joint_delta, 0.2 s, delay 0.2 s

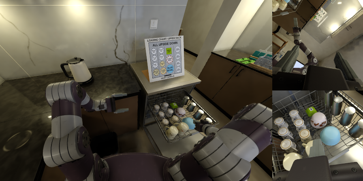R joints 61 14 43 109 -70 -41 19, 366 -453 764, 74 -5 -67, -7 -100 -1, 0. L joints 17 21 26 110 -99 -95 144, 405 66 953, 12 -99 3, 53 9 84, 94. Torso joints 535. Base. Head 0 43. Camera 24 -1 1416, 73 0 -68, 0 -100 0

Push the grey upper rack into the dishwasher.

R561453544533579456444500 L500500500500501501500500 B500500500
